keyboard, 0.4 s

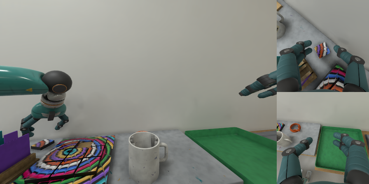R 326 12 257, -24 60 76, 95 -1 31, 55, tips 0 -37 146, 12 36 147, -12 36 147. L -376 170 364, -53 79 32, 65 13 75, 58, tips 0 38 146, 12 -37 146, -12 -37 147. Base. Camera 237, 0 5 100, 100 0 0

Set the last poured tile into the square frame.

L> a11 f19 s2 q4
